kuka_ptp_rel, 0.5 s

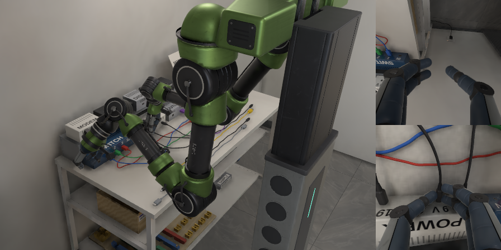R joints -5 22 73 -31 -88 -94, 625 -212 813, 7 16 -99, -17 97 14, 6, tips 0 -10 144, 12 14 146, -12 11 146. L joints -3 -4 129 -41 -99 -95, 492 275 972, 43 -1 -90, 1 100 0, 24, tips 0 21 145, 12 -20 147, -12 -20 147. Torso joints 642. Base. Camera -386 951 1764, 49 -70 -51, -81 -59 3

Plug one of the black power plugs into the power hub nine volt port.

R: PTP_REL {A1 -0.03, A2 -1.08, A3 1.42, A4 0.09, A5 -0.48, A6 -0.54}
R: GRIP(0.0)
R: SET_thumb({thumb_x 0.0, thumb_y 1.0, thumb_z -0.5})
R: SET_index({index_x 0.0, index_y 1.3, index_z 0.6})
L: GRIP(24.0)
